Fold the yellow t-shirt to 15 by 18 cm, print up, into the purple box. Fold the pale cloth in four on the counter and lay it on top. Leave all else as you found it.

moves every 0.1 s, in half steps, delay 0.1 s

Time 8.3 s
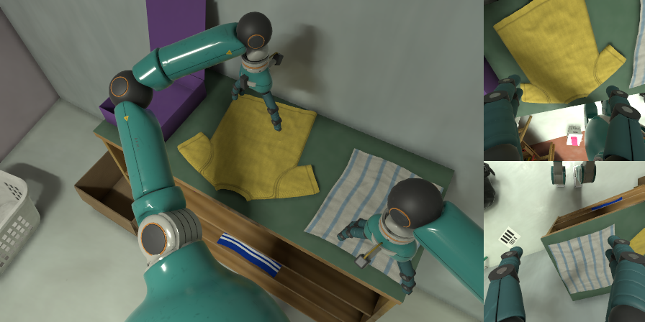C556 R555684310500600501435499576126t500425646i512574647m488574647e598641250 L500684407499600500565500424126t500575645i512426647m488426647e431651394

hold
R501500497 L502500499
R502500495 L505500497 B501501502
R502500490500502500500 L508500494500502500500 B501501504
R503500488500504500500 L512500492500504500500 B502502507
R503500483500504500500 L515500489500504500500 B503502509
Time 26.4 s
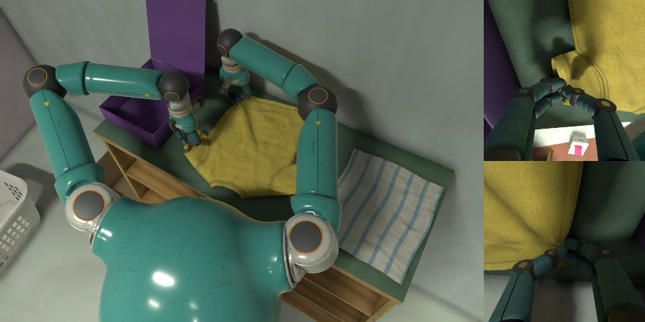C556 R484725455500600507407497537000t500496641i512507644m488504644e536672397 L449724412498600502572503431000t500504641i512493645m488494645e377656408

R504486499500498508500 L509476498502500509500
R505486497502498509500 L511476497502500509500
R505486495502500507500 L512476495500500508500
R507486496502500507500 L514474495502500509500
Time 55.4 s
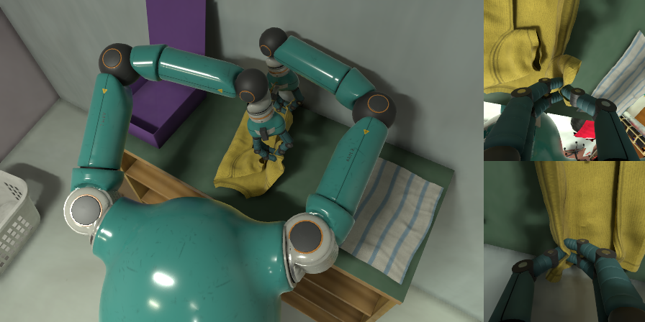C556 R522714434522597493410523537000t500496642i512506644m488507644e561665388 L509704388526596490596473490000t500504641i512492644m488493644e420645410

R484500506493500486500e457486516 L463500516495506486500
R486502505493500486500e459490515 L461504517495506486500
R486502505493500486500e460490513 L461508517496504485500
R486506505495500486500e460488511 L463512516496504485500
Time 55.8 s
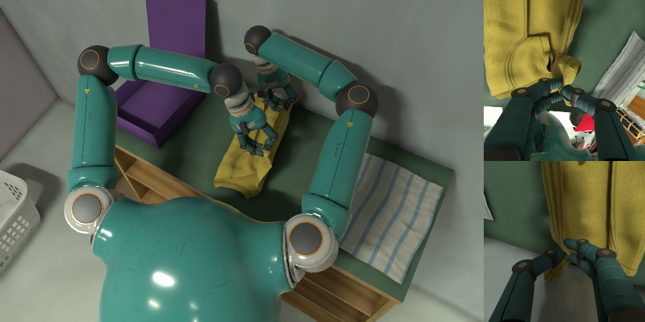C556 R519714436531594488412533536000t500496642i512506644m488507644e555663390 L502704391534593486592464487000t500504641i512492644m488493644e409649413

R488508505495500488500e463490510 L465514516496504485500
R491508504495500488500e465496510 L468514515495504486500
R493508504495500488500e465494508 L472514514497504487500
R495508503495500488500e468494507 L474514512497504487500
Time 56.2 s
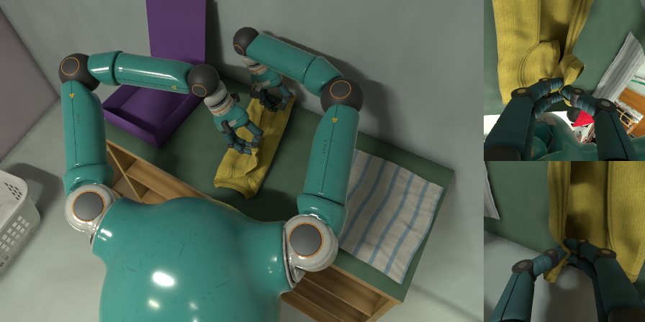C556 R516715436540590484417543534000t500496642i512506644m488507644e545661393 L494707394545588482587453486000t500504641i512492644m488493644e393657414

R496508501495500488500e472496504 L477514509497502489500
R498508501496500491500e476498505 L480516507497502489500
R498508501496500491500e479498501 L484518506498502489500
R500510500498500493500e478496505 L486518507498502491500
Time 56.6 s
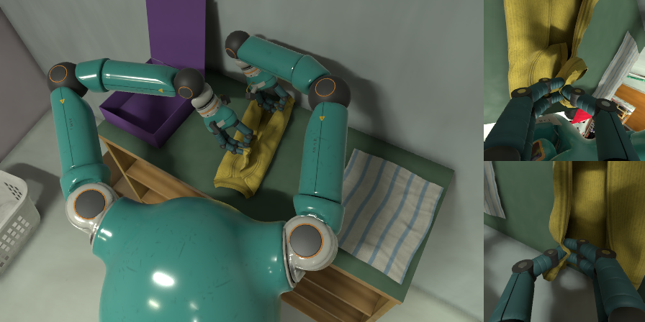C556 R516717437546586481420550532000t500496642i512506644m488507644e540660394 L490710396551583480583446485000t500504641i512492644m488493644e386661413

R500510500498500493500e483498502 L486518507498502491500
R500508500498500493500e483498502 L488518505498502491500
R498508500498500493500e481496502 L491518504498502491500
R498508501497500495500e479494501 L493518504498502493500
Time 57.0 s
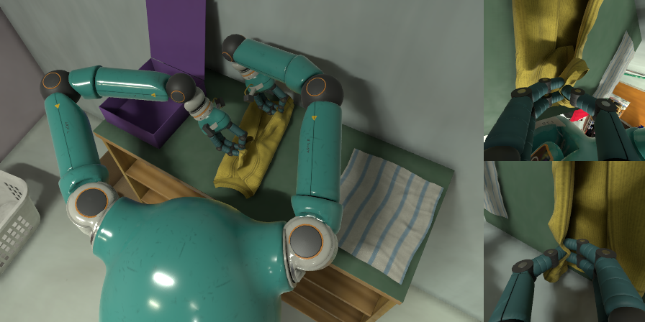C556 R516719437551583479423555531000t500496642i512506644m488506644e536660394 L487713397556579478579440485000t500504641i512492644m488493644e380666413

R500508500497500495500e484496500 L493516504499500496500
R500506500e489500502 L495512503499500496500
Re496500501 L498506500
hold
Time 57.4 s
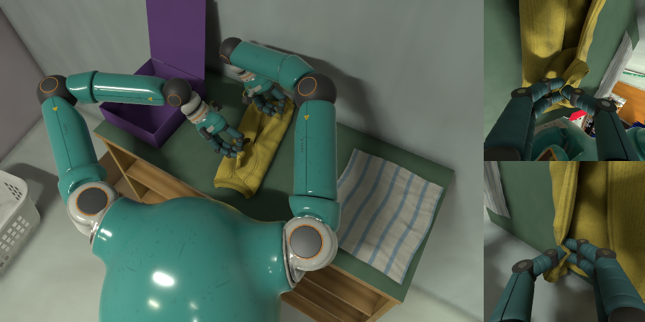C556 R516720437554581478425558530000t500496642i512506644m488506644e533659394 L486717398560577476576436485000t500504641i512492644m488493644e377669412

R500500500
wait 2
R502498500 L507496498
R504498499e497488497 L516492494501500502500
R505496497e497484495 L523490491
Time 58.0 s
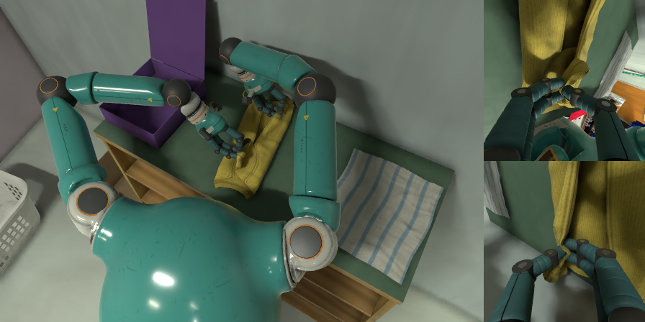C556 R516720437554581478425558530000t500496642i512506644m488506644e532658394 L486716397560577476576436485000t500504641i512492644m488493644e378668413

R505496497e499484494 L525488490501502504500
R505498497 L525490490501500504500
R506496499502500500500 L526488488503500505500
R504498499501500502500 L526492488503500505500
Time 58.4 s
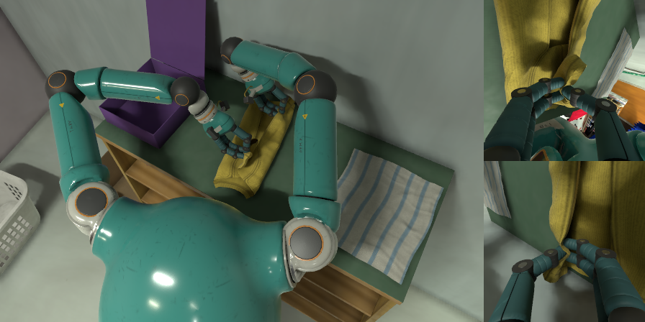C556 R517720436554581478425558530000t500496642i512506644m488506644e533655393 L492714395557579477578439484000t500504641i512492644m488493644e385665415

R504498499 L523492489503500505500
R504498499 L518496492503500505500
R502500499 L514496495503500505500
L509498496501500504500
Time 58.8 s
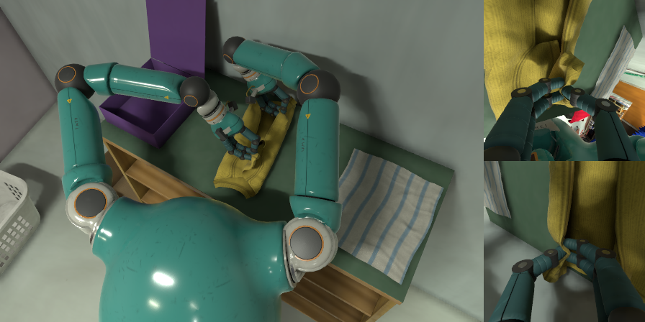C556 R518719436553582478424557531000t500496642i512506644m488506644e534655393 L496713393554581479580442482000t500504641i512492644m488493644e392663416

L504500499
R500502500 L498506501499500498500
R498504501499498496500 L493510502496500491500e480510497
R496506501 L491514504497500489500
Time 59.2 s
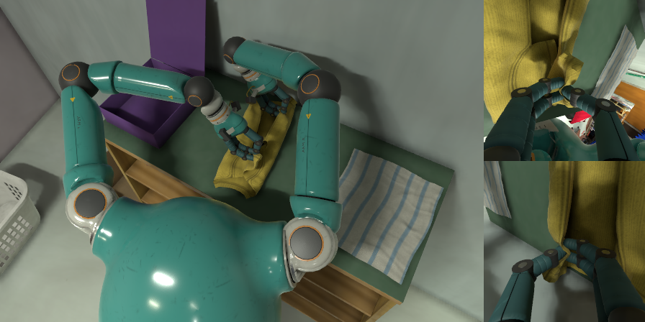C556 R518719436553582478424557531000t500496642i512506644m488506644e534655393 L497713393554581478580442483000t500504641i512492644m488493644e391663416

R496508501497500495500 L488516505496500491500
R498508501497502495500 L486518505496500491500
R495508503499500496500 L486518507498500491500
R496506501 L486516505498500493500
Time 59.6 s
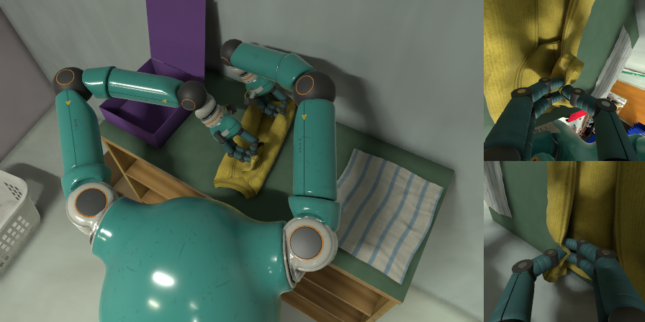C556 R517721436556579477426561530000t500496642i512506644m488506644e531657394 L494717394560576476575436485000t500504641i512492644m488493644e385668415

R498504501499500498500 L488512505497500495500
L493508502
R498502500 L498502501
hold
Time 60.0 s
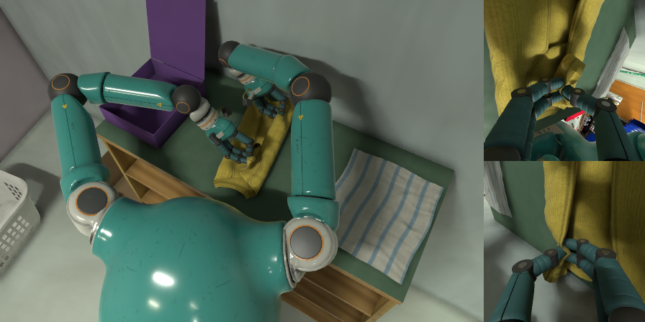C556 R517722437557578477427562529000t500496642i512506644m488506644e530658395 L492719394562574475573434485000t500504641i512492644m488493644e382670415

hold
hold
R502500500 L502500500
R504498501t500513493i500489495m500489495 L502498499t500487493i500512495m500511495
R504498499t500499500i500500499m500500499 L504496499t500501500i500501499m500500499
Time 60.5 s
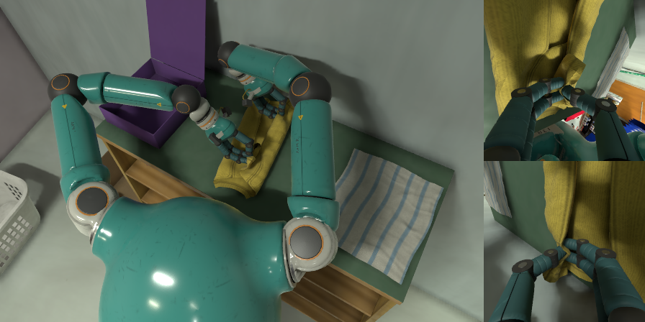C556 R517722436557579477427562529000t500496642i512506644m488507644e530658394 L492719394562574475574434485000t500504642i512492644m488493644e382670415

R502496499t500489503i500508502m500508502 L504496499t500511504i500493502m500492502
R502496499t500487504i500510502m500510502 L504496499t500514504i500492502m500491502
R504496499t500487503i500509502m500509502 Lt500513504i500492502m500491502
Rt500495501i500504501m500504501 Lt500505501i500496501m500496501
